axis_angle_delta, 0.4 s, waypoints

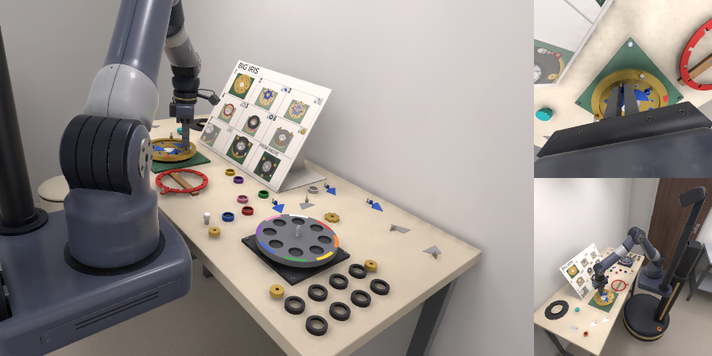R 403 403 52, -1 -1 -100, -50 -87 1, 8. Base. Camera -108 -571 468, 59 68 -43, 78 -62 9

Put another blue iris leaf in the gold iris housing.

position: 0.1 0.0 -0.9; gripper: 0.0
base: 0.0 0.0 0.0
